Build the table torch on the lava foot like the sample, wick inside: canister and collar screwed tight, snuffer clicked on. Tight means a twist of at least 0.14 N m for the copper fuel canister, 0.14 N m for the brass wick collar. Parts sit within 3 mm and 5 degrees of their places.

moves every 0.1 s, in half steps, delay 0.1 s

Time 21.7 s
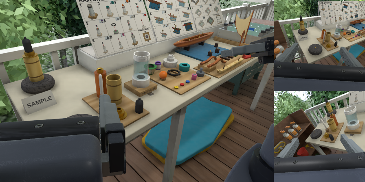C533 R563548380403521513521540589110e602469336 L473528286482527595598504517110e547474207

hold
R500494500 L500494500
R500482500e500484500 L500482500e500484500
R500468500e501466502 L499468498e498466501
R500456500e499458498 L501456497e502458499
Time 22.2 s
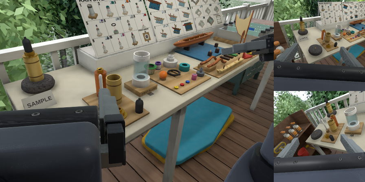C533 R563545380403521513521540589110e602467335 L473525286482527595598504517110e548473207

R499448498e496456490 L502448499e506460499
R501448497e496456490 L500448500e504458500
R502456499e500458500 L500458500e498458501
R500460500e501460502 L500462500e498460501
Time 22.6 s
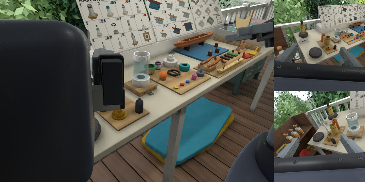C533 R563534380403521513521540589110e601458333 L473515286482527595598504517110e548463207

R500460500e501460502 L500460500e500458500
R499460498e501458502 L499458498e500458500
R499462498e500460504 L501462497e497458499
R500468500e503460512 L500468500e493456500
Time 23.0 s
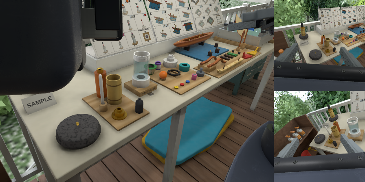C533 R563526380403521513521540589110e601449334 L473506286482527595598504517110e548455207

R500482500e506474513 L500482500e491470501
L500496500
hold
R502498499
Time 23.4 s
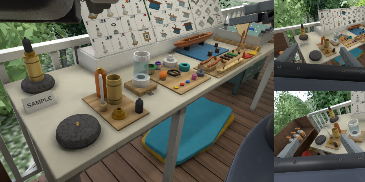C533 R563523380403521513521540589110e602444336 L473503286482527595598504517110e547448207

hold
R500498500
R484496505516496495500
R465494512538490486494
R446500519559484478500
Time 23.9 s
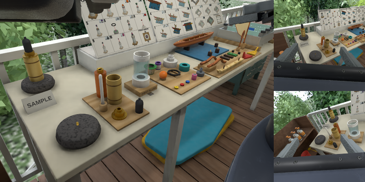C533 R562523381403522513520536591110e602443335 L473503286482527595598504517110e547448207

R433512525574478471489
R427522526581472467500
R430526527583468468486
R433528525582464469500
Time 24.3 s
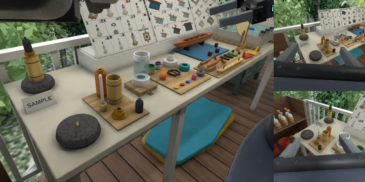C533 R546526387408538512503476597095e603443331 L473503286482527595598504517110e547448207

R439530523579460468496
R441530522579456468500
R441530522579452468495
R443528521574450468500
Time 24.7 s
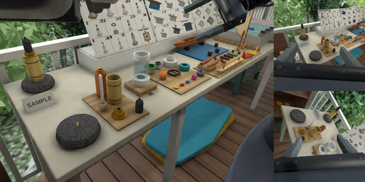C533 R535531391414550511470435570091e605444336 L473503286482527595598504517110e547448207

R445528522573446467496
R447528521570444469500
R447528521568442470496
R447530521566438469500
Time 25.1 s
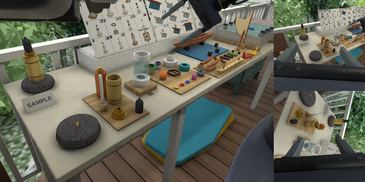C533 R523538396424565509436424510082e604447346 L473503286482527595598504517110e547448207

R449528520564434470496
R450528519558432472500
R450528519555430471495
R450528519554426469500
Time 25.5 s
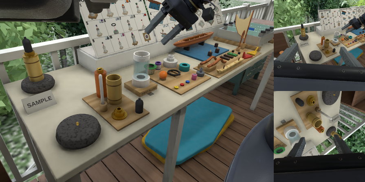C533 R511544401436576508433450445074e598451359 L473503286482527595598504517110e547448207

R450528519552424470500
R452528518547424473500e447530547
R453530519544420473500
R453530522540420473500
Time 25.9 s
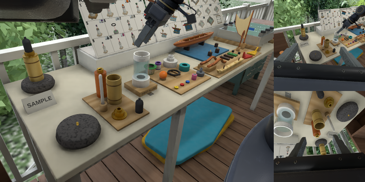C533 R499551405452587506479495402069e583459372 L473503286482527595598504517110e547448207

R450530519537418472503
R450530519533416473500
R448530518529416475500
R448532518525414475500
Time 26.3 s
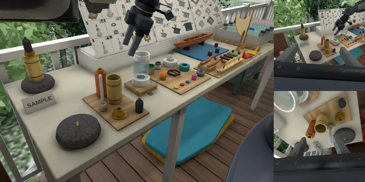C533 R489558410466594504535517408069e573466379 L473503286482527595598504517110e547448207

R447534521522412475496
R445534522519412477500
R443536521515410479500
R444538520511414479506
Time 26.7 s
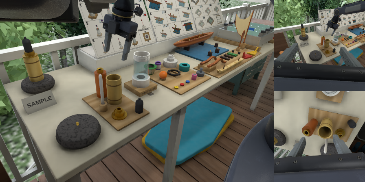C533 R477565415482598502586517452072e556481385 L473503287482527595598504517110e547448207

R447538521507422481500
R453538519506432482500
R464536515503444486500
R479526508502462492500
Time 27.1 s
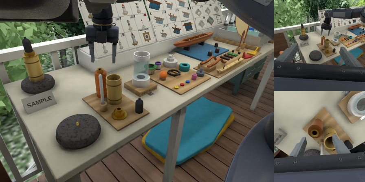C533 R466574419497600500599503509068e536503383 L473503287482527595598504517110e547448207

R491512505501482497500
hold
R503496501501500502500
R502498499
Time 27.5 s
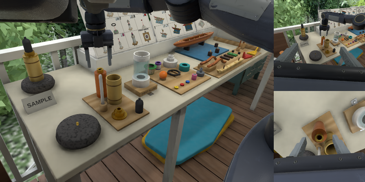C533 R463578420500600500596500527068e529512379 L473503286482527595598504517110e547448207

hold
L502498499
hold
hold
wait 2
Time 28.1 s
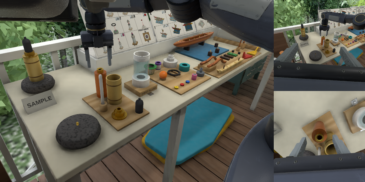C533 R462578420500600500596500527068e529512379 L473503286482527595598504517110e547448207

R503496498
R505496497
hold
hold
hold
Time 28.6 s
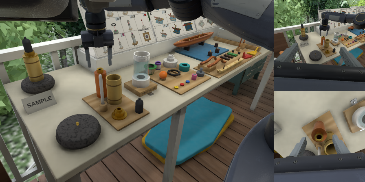C533 R463577420500600500596500527068e530511379 L473503286482527595598504517110e547448207

R501526497
R502554496
R502572496
R502570499
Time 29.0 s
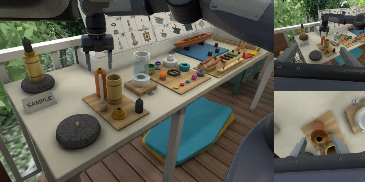C533 R463583420500600500596500527068e529513380 L473503286482527595598504517110e547448207

R501556497
R502538499
R502518499
hold
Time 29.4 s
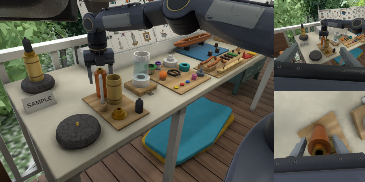C533 R463596420500600500596500527068e528521380 L473503286482527595598504517110e547448207

hold
R502496499500500500460
R502498499500500500460
R502498499500500500460
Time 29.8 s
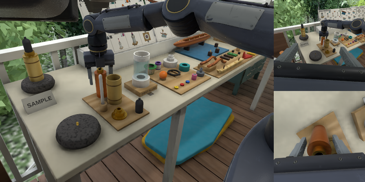C533 R463596420500600500596500527068e528521379 L473503286482527595598504517110e547448207

hold
R503498498500500500460
R503498498500500500460
R503498498500500500490
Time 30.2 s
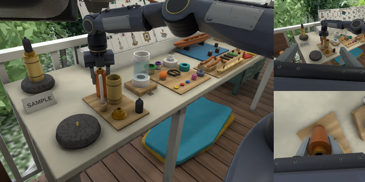C533 R463596420500600500596500527047e528521379 L473503286482527595598504517110e547448207

R502498499500500500490
R502498499500500500490
hold
hold
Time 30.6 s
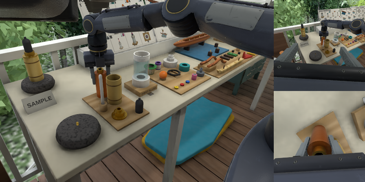C533 R463596420500600500596500527047e528522379 L473503286482527595598504517110e547448207

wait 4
R502464499
R502426499
R503394498
R503380493500498500500
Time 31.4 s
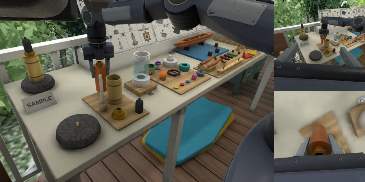C533 R463584420500600500596500527047e529514379 L473503286482527595598504517110e547448207

R499372484500486500500
R497382469500470500500
R491406440500460500500
R485424411500456500500e514436484
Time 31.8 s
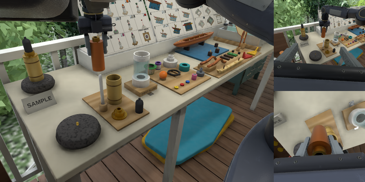C533 R462561415500600501591500540047e530503377 L473503286482527595598504517110e547448207

R481454389500452500500
R480484383499450498500
R480512383499448498500
R479532386498448501500
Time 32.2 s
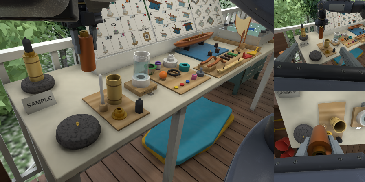C533 R457554392500600501571499571047e533490373 L473503286482527595598504517110e548449207

R483550396498450501500
R485566406500452500500
R487588421500454500500
R491596440498458501500
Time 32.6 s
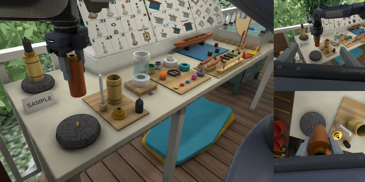C533 R453567370500600501540499592047e530490370 L473503286482527595598504517110e548449207

R496584467498468501500
R499564487500478500500
R502534496500490500500
hold
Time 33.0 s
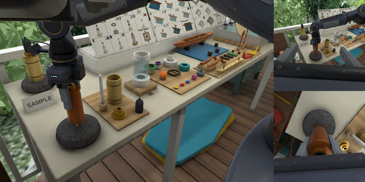C533 R451584364501600500519500598047e525498369 L473503286482527595598504517110e548449207

hold
hold
R502498499
R501502497
R501504497
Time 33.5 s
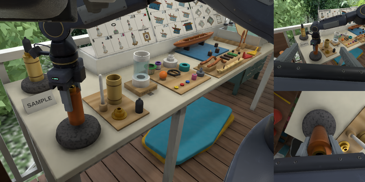C533 R451584364500600500519500598047e525499369 L473503286482527595598504517110e548449207

R502506499
R502506499
R502508499
R503506501
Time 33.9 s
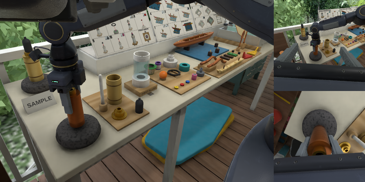C533 R451586363500600500519500598047e524500369 L473503286482527595598504517110e548449207

R503506501
R502508499
R502508499
R502510499
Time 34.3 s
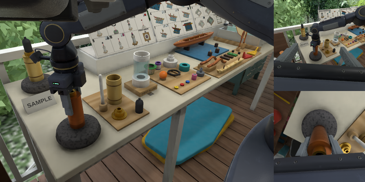C533 R451587364500600500520500598047e524500369 L473503286482527595598504517110e548449207

hold
R502498499
hold
hold
hold
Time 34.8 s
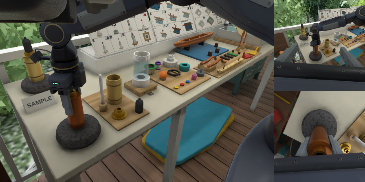C533 R451587364500600500520500598047e524500369 L473503286482527595598504517110e547449207

hold
hold
R502498499500542500500
R502500499500586500500
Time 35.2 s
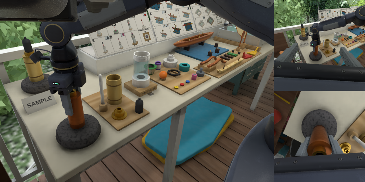C533 R451587364500600500523500597047e524500369 L473503286482527595598504517110e548449207

R502500499500604500500
R502500499500606500500
R502500499500604500500
R502500499500606500500
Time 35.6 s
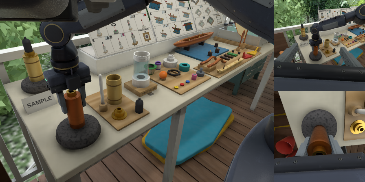C533 R451588364500600500584500554047e523498366 L473503286482527595598504517110e547449207

R502500499500606500500
R502500499500606500500
R502500499500608500500
R502500499500606500500
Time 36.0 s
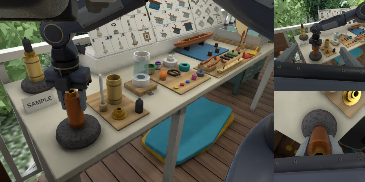C533 R452588364500600500597500478047e522495363 L473503286482527595598504517110e547449207

R502500499500604500500
R502500499500604500500
R502500499500608500500
R502500499500608500500
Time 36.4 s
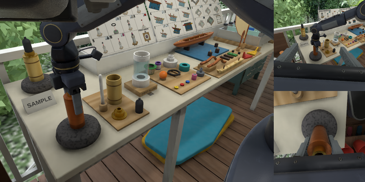C533 R452588364500600500554500416047e521492359 L473503286482527595598504517110e547449207

R502500499500608500500
R502500499500606500500
R502500499500604500500
R502500499500608500500
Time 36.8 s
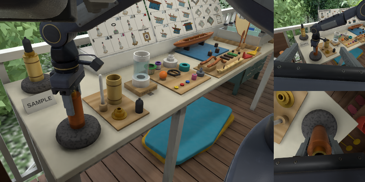C533 R452588364500600500477500403047e519490354 L473503286482527595598504517110e547449207

R502500499500604500500
R502500499500604500500
R502500499500604500500
R502500499500608500500e493500481
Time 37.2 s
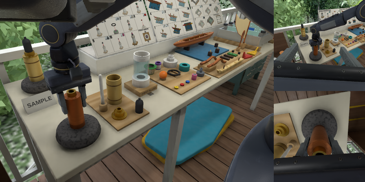C533 R452588363500600500415500447047e518489348 L473503286482527595598504517110e547449207

R502500499500606500500
R502500499500606500500
R502500499500606500500
R502500499500606500500
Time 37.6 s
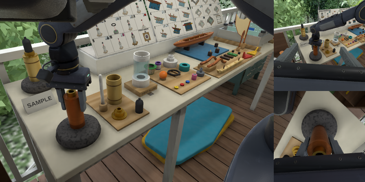C533 R451588363500600500405500533047e515488342 L473503286482527595598504517110e547449207

R502500499500608500500
R502500499500606500500
R502500499500608500500
R502500499500598500500
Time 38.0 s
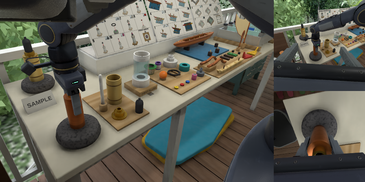C533 R451588364500600500458500591047e514489336 L473503286482527595598504517110e547449207

R502500499500574500500
R502500499500552500500
R502500499500538500500
R502500499500536500500
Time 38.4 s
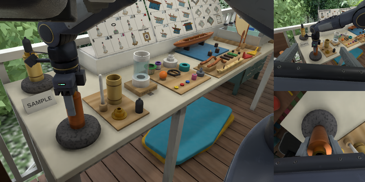C533 R451588364500600500498500600047e513490334 L473503286482527595598504517110e547449207

R502500499500534500500
R502502499500532500514
R502502499500518500513
R502502499500506500500
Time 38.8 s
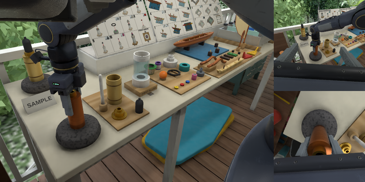C533 R451588364500600500522500598047e512491332 L473503286482527595598504517110e547449207

hold
R503498501
hold
R503498501500492500500
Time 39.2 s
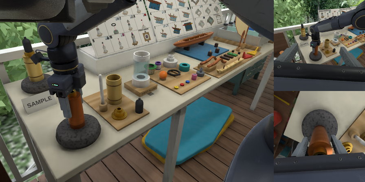C533 R451588363500600500523500597060e512491332 L473503286482527595598504517110e547449207

R503498501500456500500
R503498501500416500500
R503498501500398500500
R503498501500396500500
